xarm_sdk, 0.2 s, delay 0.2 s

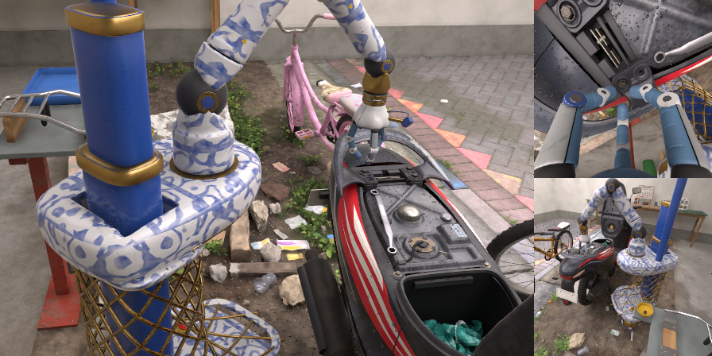R 436 -218 86, 0 1 -100, -97 25 1, 24, tips 0 -20 147, 17 9 147, -17 10 147. Base. Camera -697 -799 705, 68 55 -49, 64 -77 3
arm.set_servo_cartesian([436.5, -217.7, 86.2, 179.6, 0.4, -104.5])
arm.set_gripper_position(142)
arm.move_thumb(0.0, -19.8, 146.6)
arm.move_index(17.3, 9.4, 147.0)
arm.move_middle(-17.4, 9.7, 146.7)
base.move(0.0, 0.0, 0.0)

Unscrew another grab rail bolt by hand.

arm.set_servo_cartesian([435.6, -219.1, 83.2, 179.8, 0.2, -104.2])
arm.set_gripper_position(144)
arm.move_thumb(0.0, -20.5, 146.6)
arm.move_index(17.6, 9.5, 147.1)
arm.move_middle(-17.5, 10.1, 147.1)
